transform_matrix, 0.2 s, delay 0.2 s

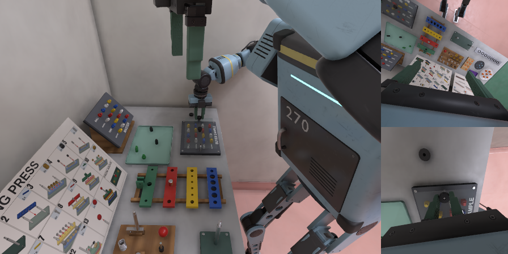R 231 -527 55, 0 0 -100, -100 9 0, 24. L 432 -13 523, 0 0 -100, 0 100 0, 110. Base. Camera 512 332 632, -22 -78 -58, -97 25 2
right matrix: -0.086 -0.996 -0.003 0.231 -0.996 0.086 0.000 -0.527 0.000 0.003 -1.000 0.055; gripper: 0.024
left matrix: -1.000 -0.002 0.003 0.432 -0.002 1.000 0.000 -0.013 -0.003 0.000 -1.000 0.523; gripper: 0.110
base: 0.000 0.000 0.000

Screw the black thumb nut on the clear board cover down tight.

right matrix: -0.865 -0.502 -0.002 0.231 -0.502 0.865 0.003 -0.528 0.000 0.003 -1.000 0.055; gripper: 0.000
